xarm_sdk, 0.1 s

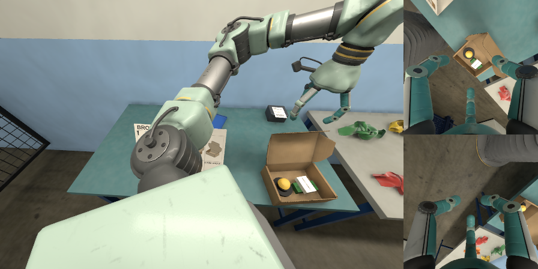R 336 -291 390, 0 0 -100, 34 94 0, 44, tips 0 -30 147, 26 15 147, -26 15 147. L 478 270 422, 0 0 -100, 50 87 0, 89, tips 0 52 147, 45 -26 147, -46 -26 147. Base. Head 69 48. Camera 52 76 688, 24 62 -74, 94 -35 0
right.set_servo_cartesian([336.2, -290.6, 389.9, -179.9, -0.1, 160.0])
right.set_gripper_position(265)
right.move_thumb(0.0, -30.3, 147.1)
right.move_index(26.0, 15.1, 146.8)
right.move_middle(-26.1, 15.1, 146.6)
left.set_servo_cartesian([478.2, 269.7, 421.5, 179.9, -0.3, 150.2])
left.set_gripper_position(533)
left.move_thumb(0.0, 52.4, 146.8)
left.move_index(45.4, -26.2, 146.8)
left.move_middle(-45.8, -26.5, 146.5)
base.move(0.0, 0.0, 0.0)
head.move(69.3, 48.0)

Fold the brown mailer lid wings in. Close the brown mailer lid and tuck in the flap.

right.set_servo_cartesian([336.6, -291.0, 389.6, -179.9, -0.1, 160.0])
right.set_gripper_position(267)
right.move_thumb(0.0, -31.1, 146.9)
right.move_index(26.1, 14.8, 147.1)
right.move_middle(-26.2, 14.8, 146.8)
left.set_servo_cartesian([478.7, 269.5, 421.4, 179.9, -0.3, 150.2])
left.set_gripper_position(534)
left.move_thumb(0.0, 51.8, 146.8)
left.move_index(45.8, -26.3, 146.8)
left.move_middle(-45.4, -26.7, 146.5)
base.move(10.3, -33.9, 4.5)
